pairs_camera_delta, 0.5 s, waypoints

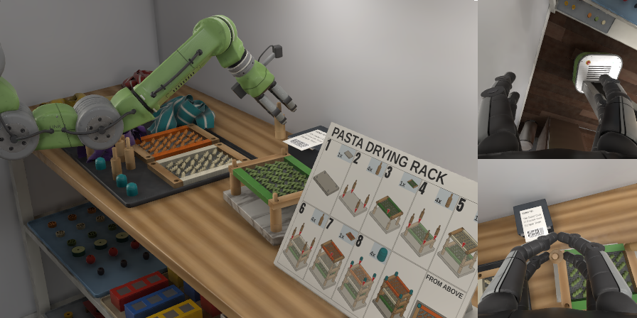R 104 -108 1725, 61 61 50, 34 37 -86, 0, tips 18 -6 146, 18 7 146, -18 16 146, -18 -20 147. L -906 -61 2051, 5 91 41, 81 20 -55, 126, tips 18 74 147, 18 -74 147, -18 -74 147, -18 74 147. Base. Camera 803, -5 -91 -41

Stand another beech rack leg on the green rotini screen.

R: position x=+7 y=+14 z=+1 rotation rx=+0.1 ry=-0.1 rz=-0.3 grip=+1 thumb thumb_x=+0 thumb_y=+2 thumb_z=-1 index index_x=+0 index_y=-4 index_z=-2 middle middle_x=+0 middle_y=-4 middle_z=-2 ring ring_x=+0 ring_y=+5 ring_z=-2 | L: position x=+0 y=+0 z=+0 | base forward=+0 left=+0 turn_left=+0.0
